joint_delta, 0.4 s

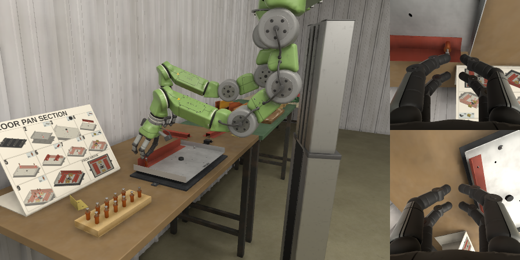R joints 3 -4 57 58 124 143 -21, 527 -223 994, 1 0 -100, -79 62 -1, 12, tips 18 -14 147, 18 14 146, -18 14 147, -18 -14 147. L joints -15 -10 42 75 31 -98 -64, 561 65 943, 40 -12 -91, 32 95 2, 15, tips 19 16 147, 18 -16 146, -18 -15 146, -18 15 147. Torso joints 825. Base. Camera 212 1151 1352, 12 -96 -27, -99 -13 2

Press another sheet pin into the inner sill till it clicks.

R615385553573474530490500t500500500i500500500m500501499r500500500 L575472514526515481497501t500500500i500500500m500500500r500500500 T498 B500500500
